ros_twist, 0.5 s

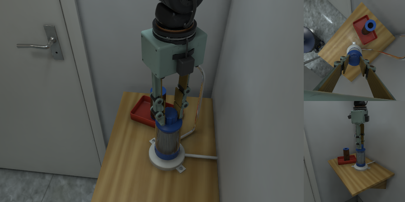R 798 574 201, 0 0 -100, 82 57 0, 43. Camera 812 83 711, -9 72 -69, 99 12 0

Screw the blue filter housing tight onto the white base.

twist: {linear: {x: 0.000, y: 0.000, z: -0.001}, angular: {x: 0.00, y: 0.00, z: -1.53}}
gripper: {position: 0.034}
